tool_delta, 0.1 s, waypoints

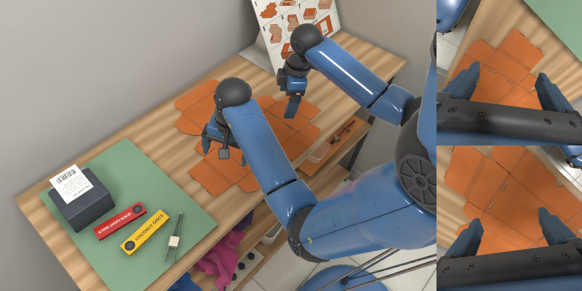R 191 750 773, -6 99 9, 1 9 -100, 94. L 9 749 581, -6 99 8, -94 -9 33, 94. Base. Camera 890, -1 78 63, 100 1 0

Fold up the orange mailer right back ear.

R500499500500500501500 L499500500500500499500 B524436539
